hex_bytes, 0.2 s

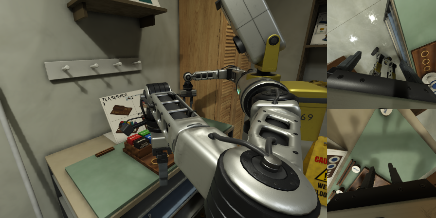R 161 356 1130, 0 100 -1, 99 0 11, 37. L -19 303 399, 0 100 0, -12 0 99, 110. Base. Camera 501, -1 31 95, 100 4 0

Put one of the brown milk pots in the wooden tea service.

A6E8EC91680280265DA8E800800800800800800000800800800
